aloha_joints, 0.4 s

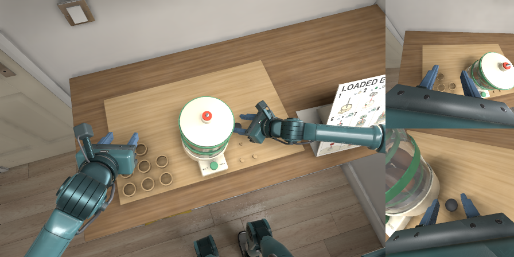R joints 82 46 -103 104 -128 33 38, 549 -104 921, 54 45 -71, 64 -77 0, 52. L joints 115 70 -98 118 -100 60 35, 517 263 1157, 69 -22 -69, -31 -95 0, 54. Torso joints 421. Base. Camera 293 134 1682, 35 -8 -93, -28 -96 -2
[2.001, 1.230, -1.706, 2.055, -1.749, 1.053, 0.602, 0.49, 1.425, 0.798, -1.797, 1.812, -2.226, 0.575, 0.659, 0.47, 0.421, 0.000, 0.000, 0.000]

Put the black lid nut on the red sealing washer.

[2.001, 1.229, -1.706, 2.054, -1.749, 1.053, 0.602, 0.49, 1.388, 0.794, -1.793, 1.795, -2.262, 0.558, 0.669, 0.47, 0.421, 0.000, 0.000, 0.000]
